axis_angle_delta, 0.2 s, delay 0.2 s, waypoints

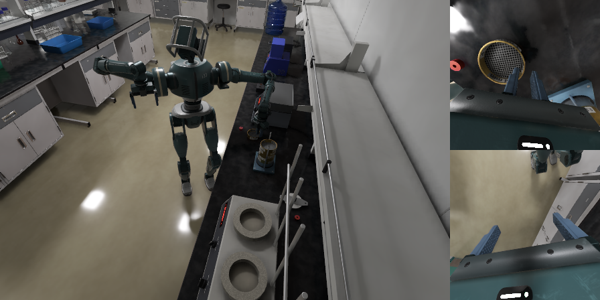R 273 -314 343, 0 0 -100, 0 100 0, 110. L 371 380 57, 1 0 -100, 97 26 1, 24. Base. Camera 1470 -263 1070, -68 25 -69, 31 95 4

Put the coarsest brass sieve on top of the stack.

right position: 0.0 0.0 0.0
left position: 0.1 -0.1 -1.6; rotation: 0.22 0.91 -0.35 0.1
base: 0.0 0.0 0.0
